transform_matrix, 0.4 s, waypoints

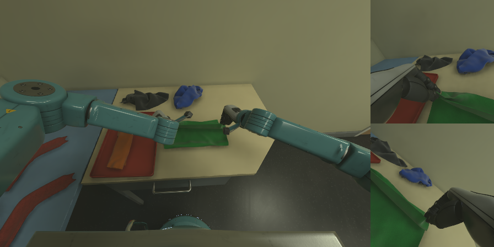R 528 -173 883, 18 11 -98, 98 9 19, 0, tips 13 45 123, 22 49 125, 3 47 126. L 522 75 882, 36 -24 -90, -69 -72 -9, 0, tips 14 -46 124, 23 -51 126, 4 -44 123. Base. Head 0 52. Camera 142 0 1360, 62 0 -78, 0 -100 0
right matrix: -0.105 0.977 0.184 0.528 0.991 0.086 0.107 -0.173 0.088 0.194 -0.977 0.883; gripper: 0.000; thumb: 0.013 0.045 0.123; index: 0.022 0.049 0.125; middle: 0.003 0.047 0.126
left matrix: 0.623 -0.692 0.364 0.522 -0.655 -0.716 -0.242 0.075 0.428 -0.087 -0.899 0.882; gripper: 0.000; thumb: 0.014 -0.046 0.124; index: 0.023 -0.051 0.126; middle: 0.004 -0.044 0.123
base: 0.000 0.000 0.000
head: 0.001 0.900

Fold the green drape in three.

right matrix: -0.109 0.965 0.237 0.502 0.990 0.085 0.108 -0.174 0.084 0.247 -0.965 0.868; thumb: 0.018 0.068 0.112; index: 0.019 0.031 0.117; middle: 0.005 0.038 0.121
left matrix: 0.624 -0.692 0.362 0.495 -0.654 -0.717 -0.241 0.076 0.427 -0.086 -0.900 0.868; thumb: 0.018 -0.071 0.113; index: 0.018 -0.031 0.117; middle: 0.005 -0.040 0.120
head: 0.001 0.899
